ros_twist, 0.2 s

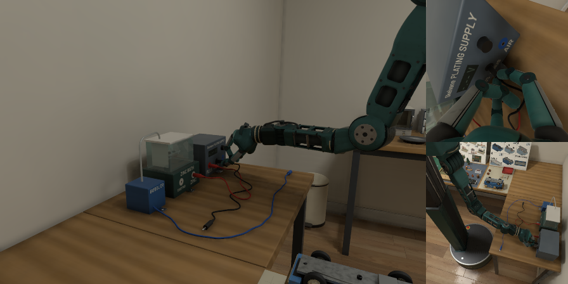R 582 -240 47, 67 -16 -72, -70 17 -69, 17, tips 0 29 104, 8 5 149, -10 6 150. Base. Camera 373 749 354, 24 -94 -23, -97 -25 -1

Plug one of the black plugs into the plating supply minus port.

twist: {linear: {x: 0.006, y: 0.002, z: 0.000}, angular: {x: 0.00, y: 0.00, z: 0.00}}
gripper: {position: 0.002}
thumb: {thumb_x: 0.000, thumb_y: 0.000, thumb_z: 0.000}
index: {index_x: 0.000, index_y: 0.000, index_z: 0.000}
middle: {middle_x: 0.000, middle_y: 0.000, middle_z: 0.000}
cmd_vel: {linear: {x: 0.000, y: 0.000}, angular: {z: 0.00}}
